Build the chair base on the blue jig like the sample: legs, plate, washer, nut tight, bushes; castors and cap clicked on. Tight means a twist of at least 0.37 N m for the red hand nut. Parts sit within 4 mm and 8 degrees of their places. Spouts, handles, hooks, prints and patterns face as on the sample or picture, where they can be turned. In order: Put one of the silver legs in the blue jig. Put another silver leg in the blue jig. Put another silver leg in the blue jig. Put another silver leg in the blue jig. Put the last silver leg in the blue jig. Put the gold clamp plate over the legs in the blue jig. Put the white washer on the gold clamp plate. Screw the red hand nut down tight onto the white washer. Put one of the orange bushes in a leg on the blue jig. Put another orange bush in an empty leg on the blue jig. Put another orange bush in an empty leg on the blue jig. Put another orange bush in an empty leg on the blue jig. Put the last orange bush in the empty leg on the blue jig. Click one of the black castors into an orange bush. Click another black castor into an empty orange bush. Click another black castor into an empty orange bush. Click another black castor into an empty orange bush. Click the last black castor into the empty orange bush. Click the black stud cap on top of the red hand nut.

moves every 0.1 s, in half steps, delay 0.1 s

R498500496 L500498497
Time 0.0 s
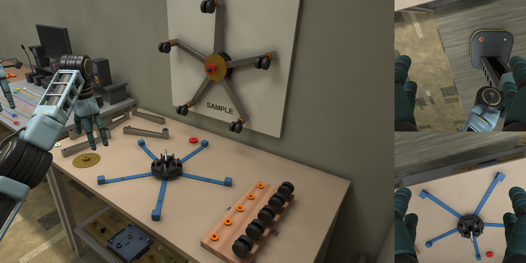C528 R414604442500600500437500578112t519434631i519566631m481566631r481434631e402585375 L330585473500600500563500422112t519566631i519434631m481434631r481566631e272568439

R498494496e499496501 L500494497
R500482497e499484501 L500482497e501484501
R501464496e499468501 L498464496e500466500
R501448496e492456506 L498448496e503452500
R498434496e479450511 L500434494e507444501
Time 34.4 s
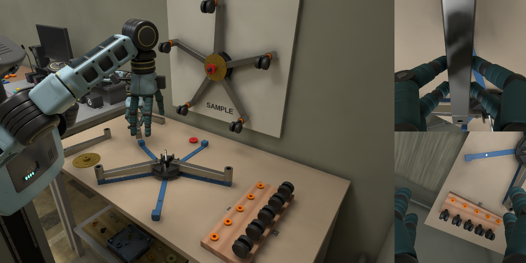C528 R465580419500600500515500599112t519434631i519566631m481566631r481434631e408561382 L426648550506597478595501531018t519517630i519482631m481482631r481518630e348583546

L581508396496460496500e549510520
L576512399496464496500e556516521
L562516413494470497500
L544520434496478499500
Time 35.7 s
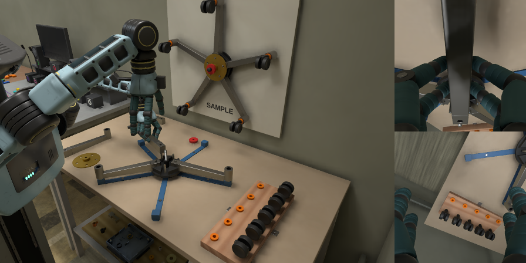C528 R465580419500600500515500599112t519434631i519566631m481566631r481434631e408561382 L443654528514597478584501555018t519517630i519482631m481482631r481518630e361586550

L499512499
L497514497
L496516499t500470484r500458470
L496520499
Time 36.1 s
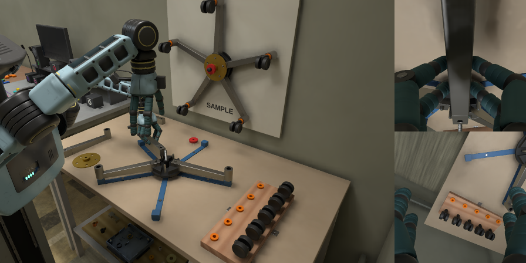C528 R465580419500600500515500599112t519434631i519566631m481566631r481434631e408561382 L443657528513597479584500554018t519517630i519482631m481482631r481518630e361586550

L497526497
L497532497
L497532497
L497526497
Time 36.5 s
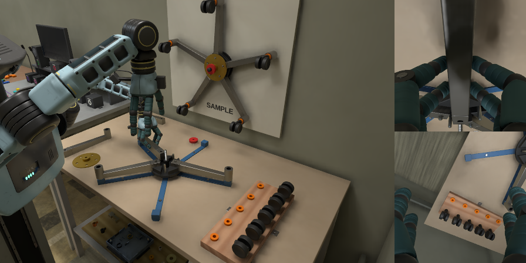C528 R465580419500600500515500599112t519434631i519566631m481566631r481434631e408561382 L443663528513597478584500554018t519516630i519482631m481482631r481518630e363586551

L497518497
L499508499
L499502499
hold
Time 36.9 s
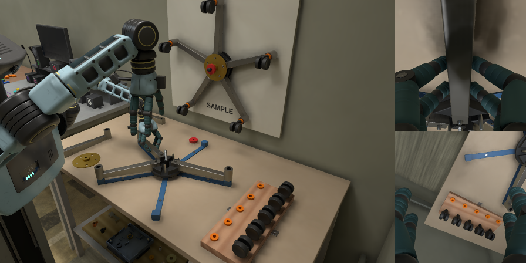C528 R465580419500600500515500599112t519434631i519566631m481566631r481434631e408561382 L443667528514597479584500554018t519516630i519482631m481482631r481518630e364587551

hold
L497496497
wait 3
L497498497t499477490i500536479m500535480r500466480
L496496496t500492497i500514495m500513495r500487495
Lt500501500i500499500m500499500r500501500
L497494497t500503500i500497500m500497500r500503500
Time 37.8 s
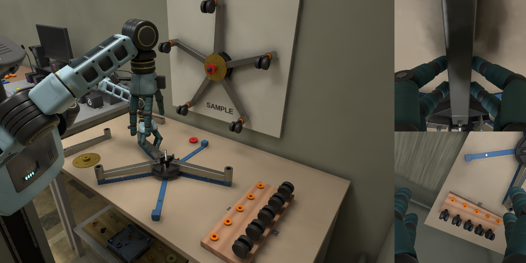C528 R465580419500600500515500599112t519434631i519566631m481566631r481434631e408561382 L443667528513597479584500554020t519518631i519481631m481481631r481519631e364587551

Lt500504500i500495500m500495500r500504500
Lt500508500i500492500m500492500r500508500
L499492499i500494500m500494500r500506500
L497480500m500497500
